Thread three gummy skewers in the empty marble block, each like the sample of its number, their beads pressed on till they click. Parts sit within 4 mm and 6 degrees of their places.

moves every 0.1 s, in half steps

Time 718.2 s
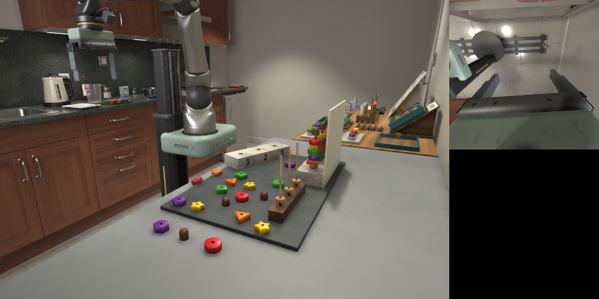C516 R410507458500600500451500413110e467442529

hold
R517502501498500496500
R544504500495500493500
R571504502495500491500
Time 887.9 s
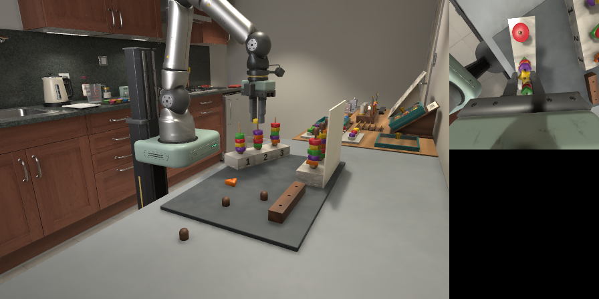C516 R527545477500600500558500419026e466436524

R507536501
R502522501
R502510501
R502504501500500500515
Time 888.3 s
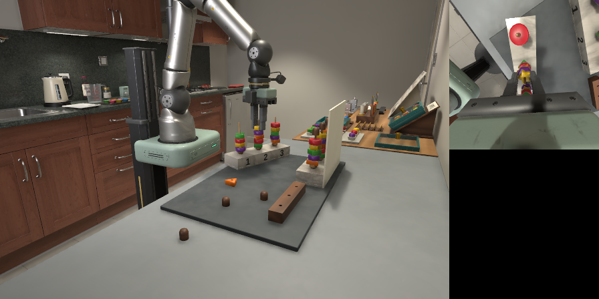C516 R528549477500600500558500419028e470437522

hold
hold
hold
hold
hold
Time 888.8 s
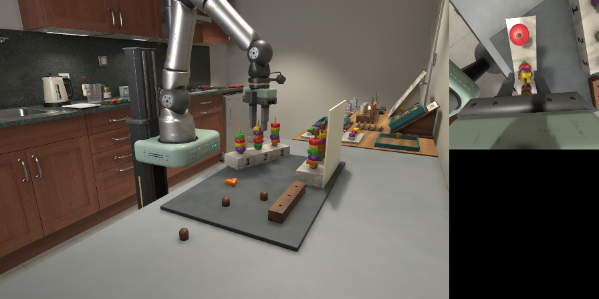C516 R527549477500600500558500419041e470437522

R498484499
R498466496500506500500
R494456485500518500500
R489456473500530500500
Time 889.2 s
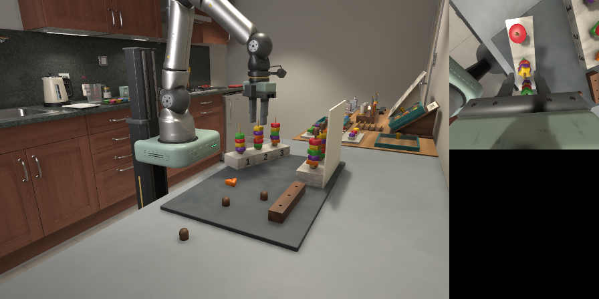C516 R527543476500600500553500415041e467437523

R482474456500536500500
R477494447500536500500
R475512443500536500500
R475518443500536500500
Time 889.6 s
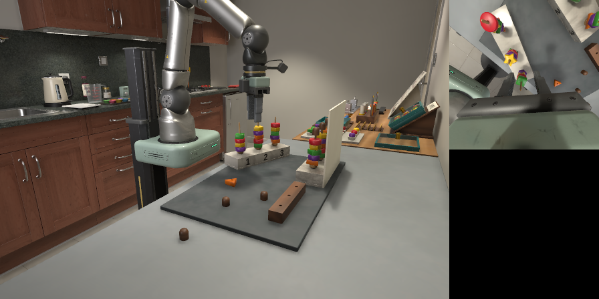C516 R522541465500600500528500404041e467437521

R476522444500538500500
R478526445500536500500e531508479
R477528447500536500500
R478528448498536499500
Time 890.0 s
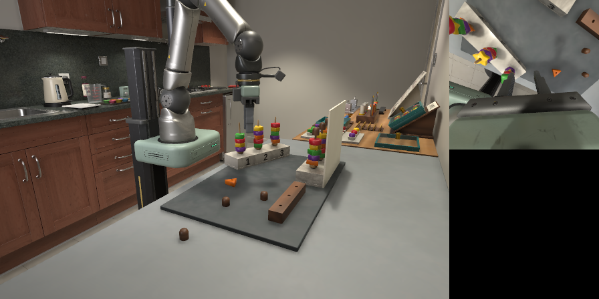C516 R517546453500600501500501400041e474439516

R475530448498536499500
R477530450499536502500
R478532448499536502500
R480534449500536500500
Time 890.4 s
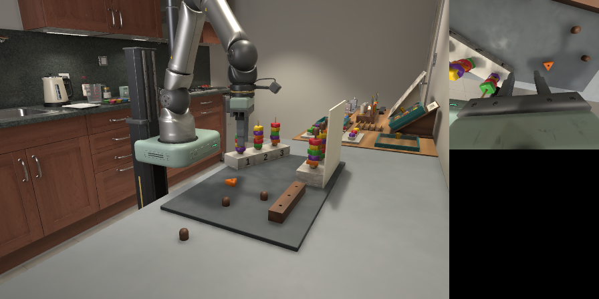C516 R512553442500600500472500404041e480442508

R478534451500536500500
R480536452500536500500
R480538455500536500500
R479540457498536499500
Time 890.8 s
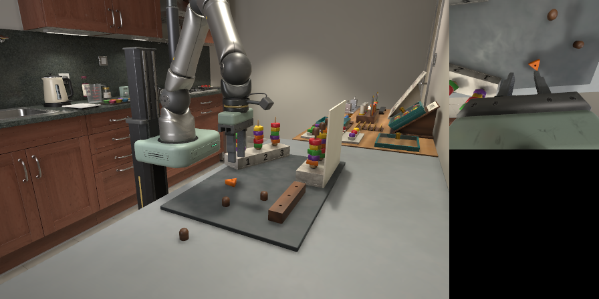C516 R507561431500600501447501415041e486448500

R486534470498532499500
R491526482500524500500
R498516493499514502500
R500508497
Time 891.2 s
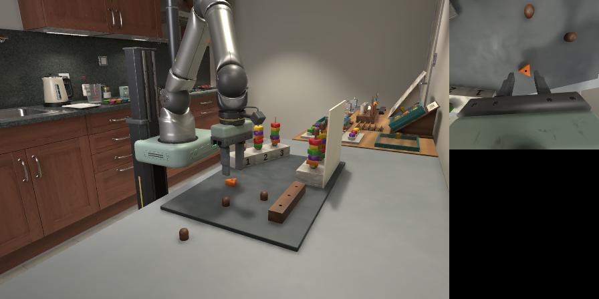C516 R505567426500600500432500427041e490451495

R500504500500500500500
R500502500
hold
hold
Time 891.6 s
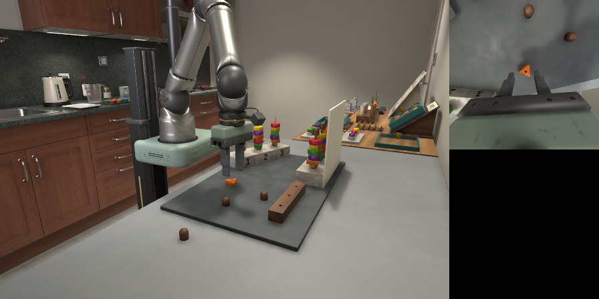C516 R505568426500600500432500427041e490452495

R500516500500498500500
R500530500
R500532500500498500500
R500526500500498500497
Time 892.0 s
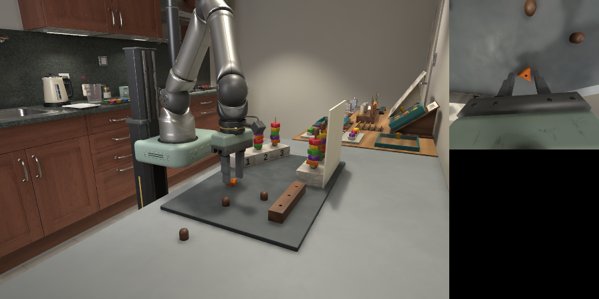C516 R505573426500600500433500426041e491453492

R499518502500500500500
R500508500
R500502500498500499497
hold
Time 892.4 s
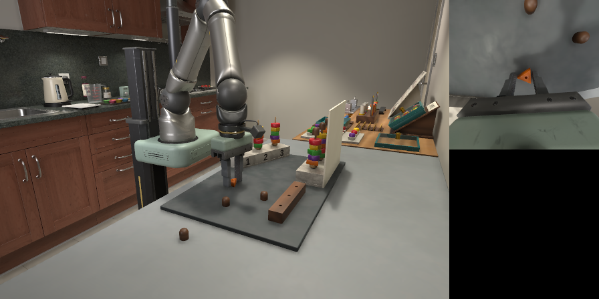C516 R505575426500600500433500426035e492454491

R502500501500500500497
hold
R500500500500500500497
hold
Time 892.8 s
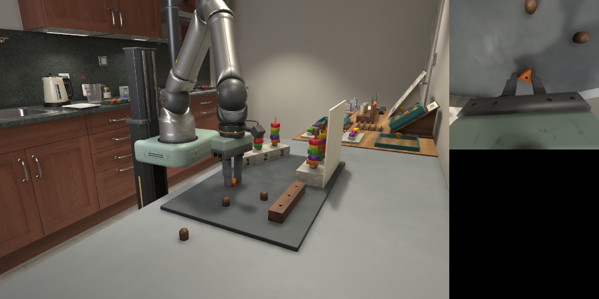C516 R505575426500600500433500426030e492454491

R500500500500500500497
hold
hold
hold
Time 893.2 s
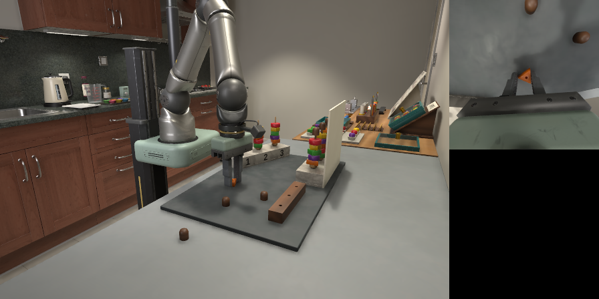C516 R505575426500600500433500426028e492454491

R502472507500506500497
R503444518500516500500
R506426536500526500500
R511418553502532501500
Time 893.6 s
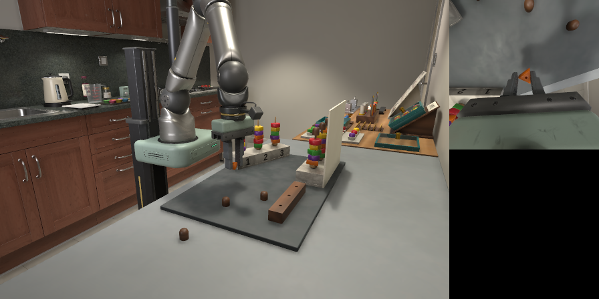C516 R507562432500600500423500437026e489449499

R515416567502536501500
R515420572500538500497
R517424574500538500500
R517426577502538501500
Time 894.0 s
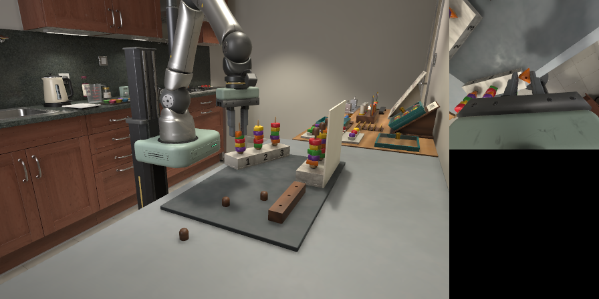C516 R510545448500600499408500461025e477440516

R516428578502538501500
R517432577501536498500
R513446563501532498500
R508464543502526501500
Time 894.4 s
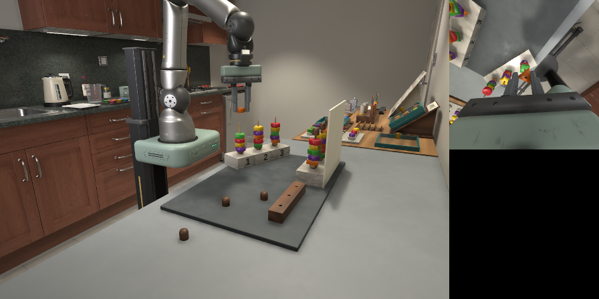C516 R513531463501600500401500485025e460435525

R506480524502516501500
R505490512
hold
hold
hold
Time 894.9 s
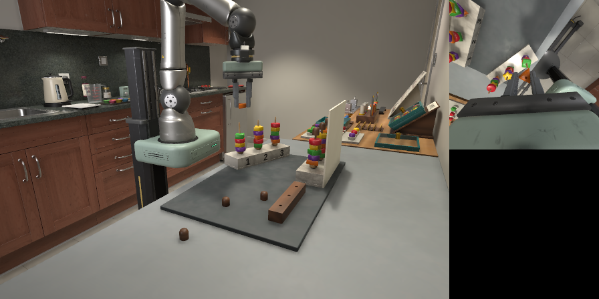C516 R514529465500600500401500490025e457435526

R493524505
R490548510
R493550505
R499538502
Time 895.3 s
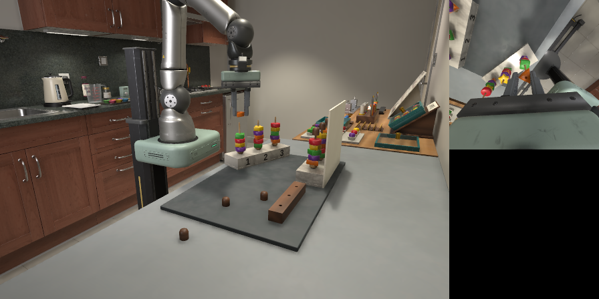C516 R512537467500600500401500490025e459435526

R500526500
R500520500
R500512500
R500506500
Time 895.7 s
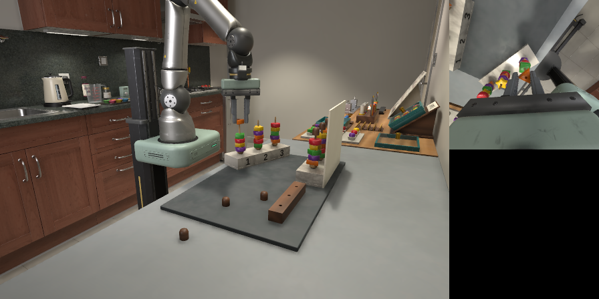C516 R512542467500600500401500490025e462436525

hold
hold
hold
R503520500
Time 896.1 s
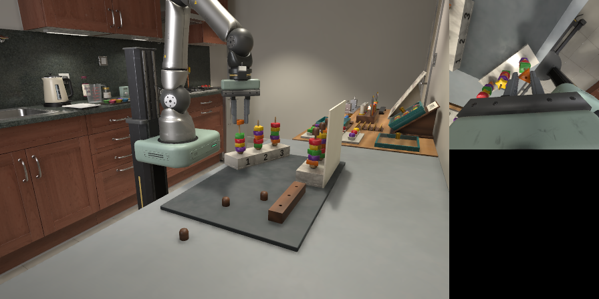C516 R512543467500600500401500490025e462436525

R507538498
R507536498
R503522500
R500510500
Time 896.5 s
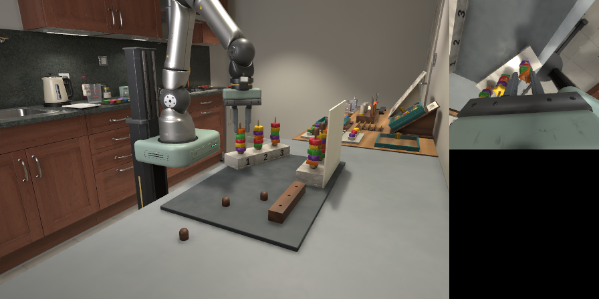C516 R513549466500600500401500490025e468437524

R501504498500500500515
hold
R500500500
hold
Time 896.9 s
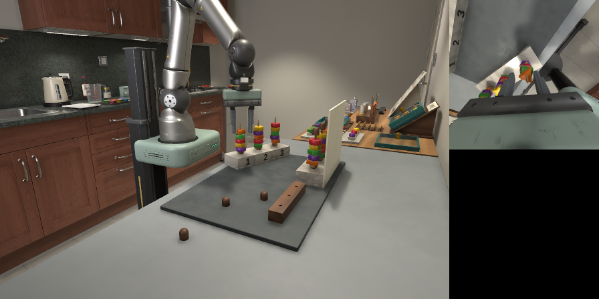C516 R513550466500600500401500490040e469437523

hold
hold
R500490500
R501480498
R501474493
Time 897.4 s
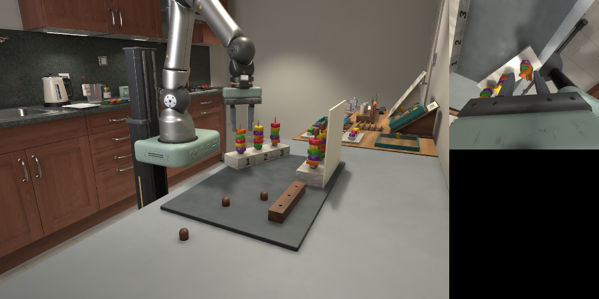C516 R514547466500600500401500490040e467436524

R501474486
R504480477
R504488470
R504496467
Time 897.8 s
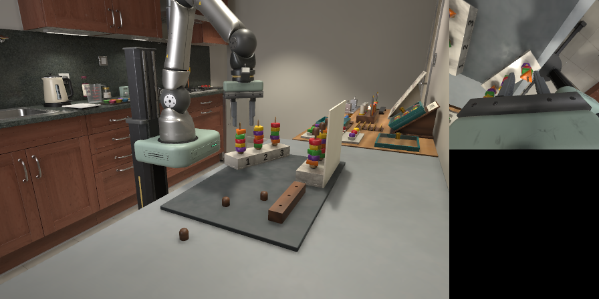C516 R514543461500600500401500490040e468437523

R505502465
R505504465e536510491
R505506465500500500488
R505508465
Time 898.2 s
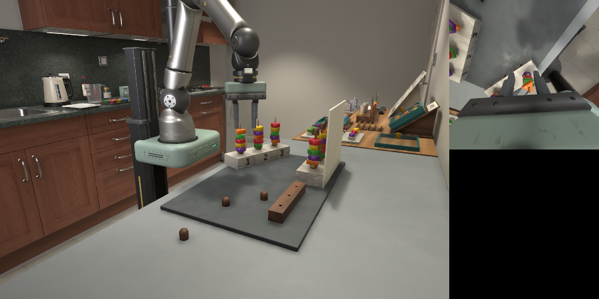C516 R515544454500600500401500490038e476439521

R504510464500498500500
R506510468500492500500
R506510468498484499500
R504510467498474499500
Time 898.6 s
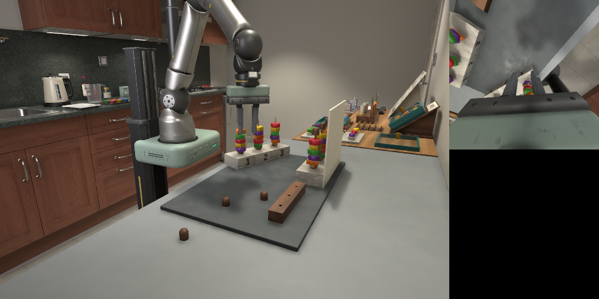C516 R516546446500600500401500483028e482441516

R504510467499466502500
R506512468499462502500
R507512467500462500500
R504512467501464498500
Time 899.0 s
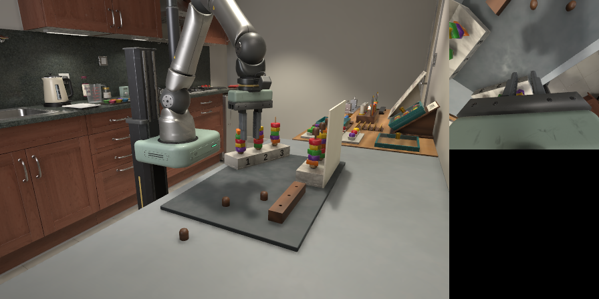C516 R518548439500600500410500457028e486444511

R504514467500464500500
R504512467498464499500
R506512468498464499500
R504512467500462500500
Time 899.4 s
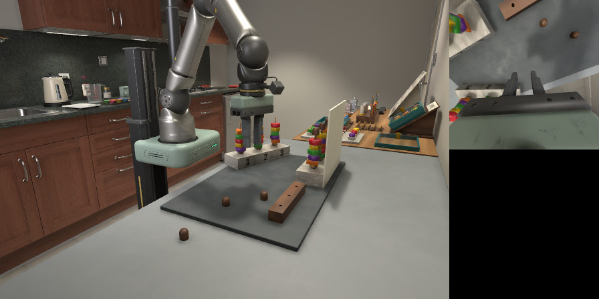C516 R519551432500600500425500434028e489447505

R506514468500462500500
R506514468500464500500
R503514468500466500500
R504514467500478500500
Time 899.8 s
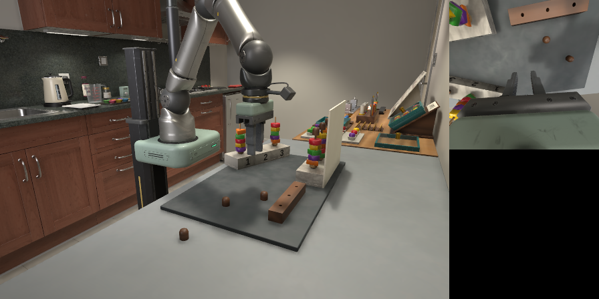C516 R520554425500600500446500416028e490451498

R504516467498492499500
R507516470498498499500
R504516470
R504516470
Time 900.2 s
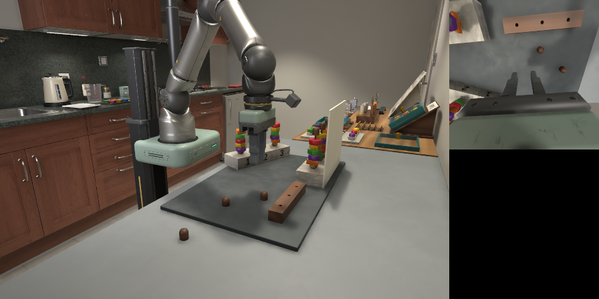C516 R521558418500600500450500414028e493455492

R504516470
R504516470
R504516470
R504518470
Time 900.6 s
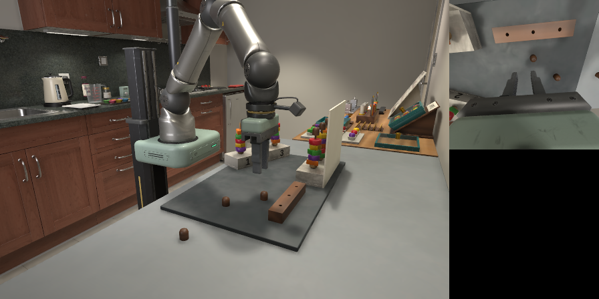C516 R522561411500600500450500414028e495459486

R504518470
R506520471
R503522474
R503518481
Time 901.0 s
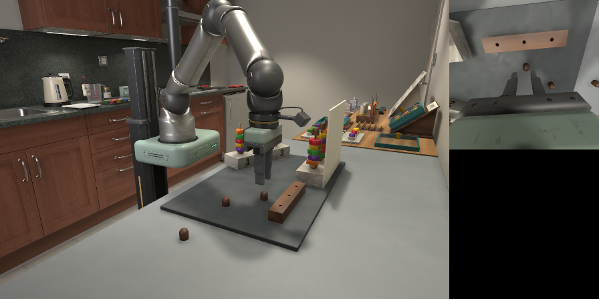C516 R523566405500600500450500414028e497465481

R500512490
R501506496
hold
hold
